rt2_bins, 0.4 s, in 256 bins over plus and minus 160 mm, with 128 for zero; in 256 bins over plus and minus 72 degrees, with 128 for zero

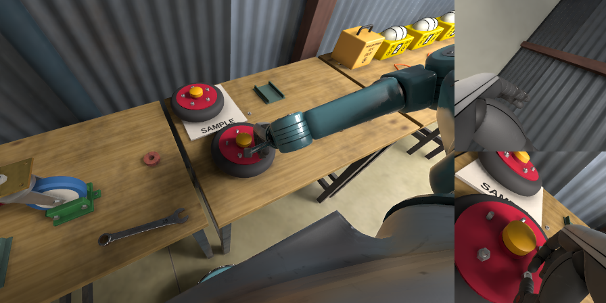R 412 -272 57, 0 -1 -100, 96 -29 0, 3, tips 18 34 106, 18 61 108, 7 43 74. L 433 438 632, 100 -9 2, -8 -96 -26, 96, tips 15 12 123, 21 -106 124, 4 -106 125. Base. Head -25 54. Camera 134 -32 534, 53 -25 -81, -42 -91 0

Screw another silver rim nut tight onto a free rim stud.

0 128 128 128 128 128 66 255 130 140 120 130 118 121 128 128 126 128 128 128 128 128 128 0 128 128 128 128 128 128 128 128 128 128 128 128 128 128
